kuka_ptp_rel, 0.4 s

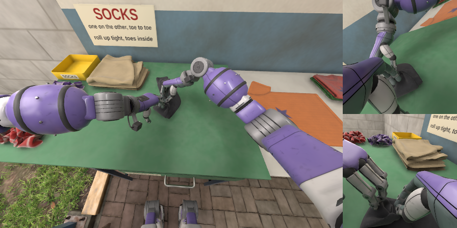R joints 78 19 -48 76 77 -70 -6, 537 25 855, -36 26 -90, 63 78 -2, 0, tips 15 49 120, 20 56 124, 4 57 124, -12 54 122. L joints 101 54 -98 128 28 -47 60, 459 69 866, 14 -11 -98, -80 58 -18, 73, tips 15 -3 124, 21 -91 125, 4 -91 125, -13 -91 122. Torso joints 407. Base. Head 0 55. Camera 167 0 1276, 57 0 -82, 0 -100 0

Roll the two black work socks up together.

R: PTP_REL {A1 0.11, A2 -0.17, A3 0.09, A4 -0.54, A5 0.30, A6 -0.23, A7 -0.26}
R: GRIP(0.5)
L: PTP_REL {A1 -1.58, A2 -2.19, A3 0.17, A4 -2.23, A5 -1.60, A6 0.16, A7 0.64}
